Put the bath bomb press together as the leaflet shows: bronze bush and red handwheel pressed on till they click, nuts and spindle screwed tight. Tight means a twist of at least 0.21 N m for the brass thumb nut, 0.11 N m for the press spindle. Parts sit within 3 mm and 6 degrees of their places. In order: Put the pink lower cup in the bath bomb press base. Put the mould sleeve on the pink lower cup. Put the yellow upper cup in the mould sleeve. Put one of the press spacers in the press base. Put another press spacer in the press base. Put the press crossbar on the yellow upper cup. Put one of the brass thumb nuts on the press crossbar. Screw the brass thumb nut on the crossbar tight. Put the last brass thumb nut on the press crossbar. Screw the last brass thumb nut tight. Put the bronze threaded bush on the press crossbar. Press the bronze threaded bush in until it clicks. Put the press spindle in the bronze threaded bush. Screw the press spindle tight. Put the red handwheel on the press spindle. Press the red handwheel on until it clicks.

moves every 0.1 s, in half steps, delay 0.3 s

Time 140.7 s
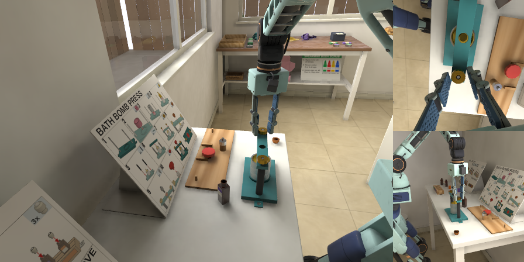C530 R544597412500600500401500484037e545491331

R500498500500420500500
R500500500500412498500
R500500500500410498500
R498498500500410500500
R500498500500412500500
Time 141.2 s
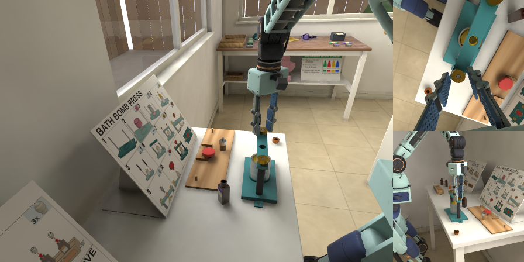C530 R544596412500600500413500450037e549487333

R500498498500414500500
R500500500500412500500
R500500500500410500500
R500504500500430500500
R500510498500468500500
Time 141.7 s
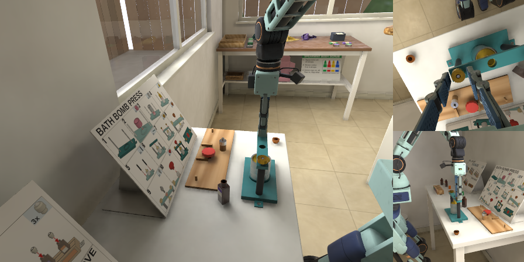C530 R544596412501600501479501402037e558480338

R500512500
R500508500
hold
hold
R500506500500502500463
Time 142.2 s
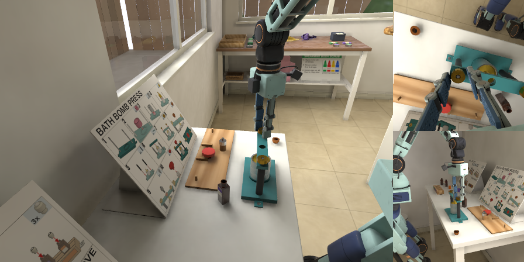C530 R544597412501600501528501404037e563478341

hold
hold
hold
hold
hold
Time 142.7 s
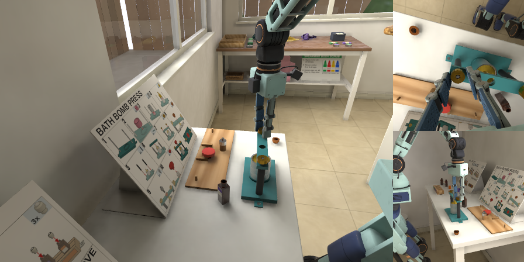C530 R544598412500600500528500404031e563478342

R500506500502526500500
R500506500502570500500
R500506500500602500500e457526474
R500506500500610500500
R500506500501612498500
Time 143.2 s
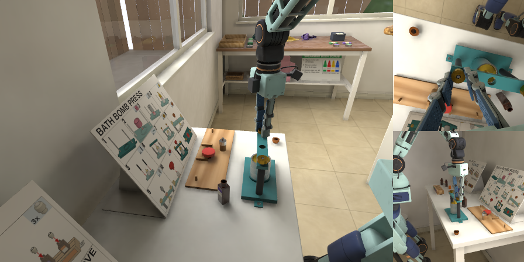C530 R544598412500600501522500402026e562478341

R500506500501616498500
R500506498502616500500
R500506498502616500500
R500504498500592500500
R498504500500548498500
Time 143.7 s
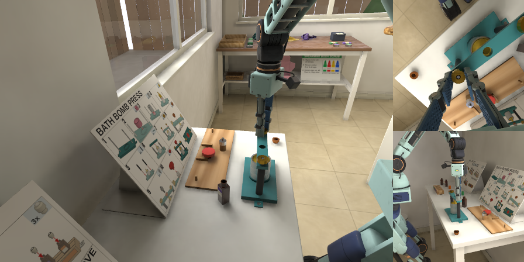C530 R544598412500600500431500427026e551485335

hold
hold
R498504500502504500512
hold
hold
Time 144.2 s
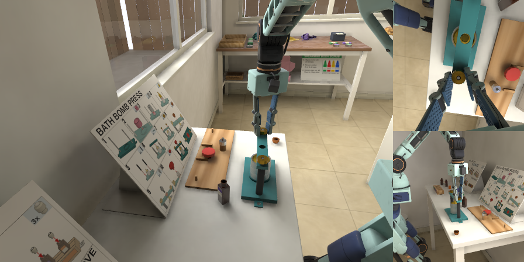C530 R544598411500600500402500480026e545491332

hold
hold
hold
hold
hold
hold
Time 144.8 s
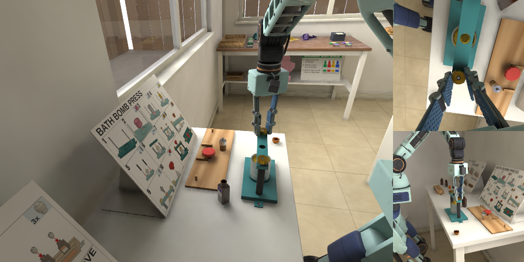C530 R544598411500600500402500480027e545491331

hold
R503476503
R507450511500496500504e508492492
R517446527500470500500e515484513
R527464543500442500509e528476539
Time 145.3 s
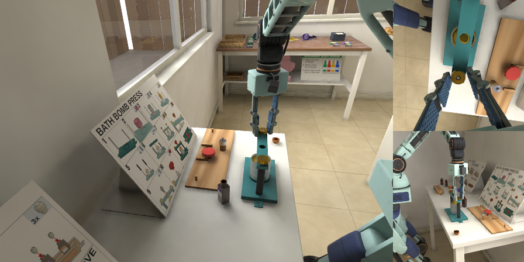C530 R544598411501600501402501481037e544491331

R539488558498424500500
R548508569500414500500
R546532569500412500500
R543550566500414500504
R542564562502420500500
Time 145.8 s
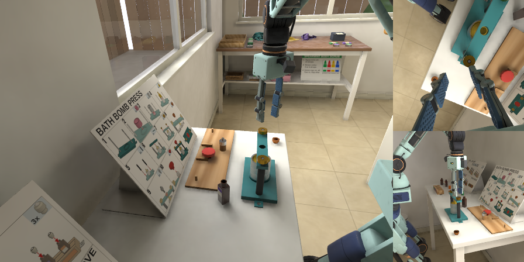C530 R550588420501600500416501445048e551486338

R538570557502426500500
R535574551502426500500
R530572546502430501500
R522562532500456502500
R512544518
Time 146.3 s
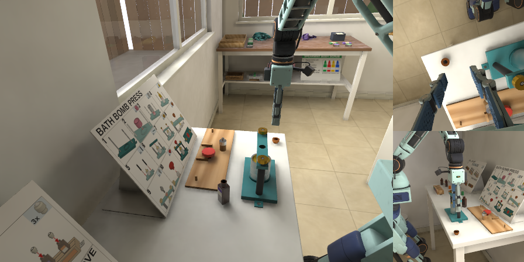C530 R562602437501600500479500402052e556489361

R503524505502498500500
hold
hold
hold
R500526500
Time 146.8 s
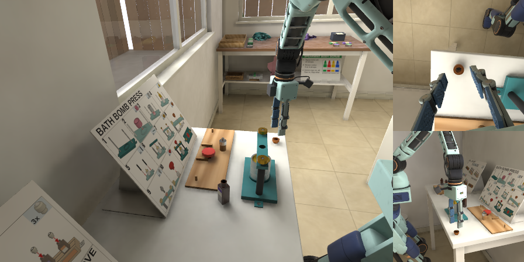C530 R568616445501600500513500401052e557495374

R498548500
R498550500
R500538500
R500522498
hold
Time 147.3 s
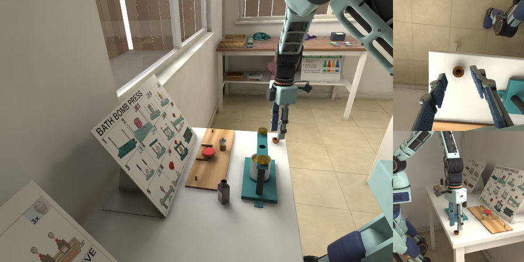C530 R567621445501600500513500401052e556497376

hold
R500498500500500502460
R500500500500500502460
R500500500500500500460
R500500500500500500460
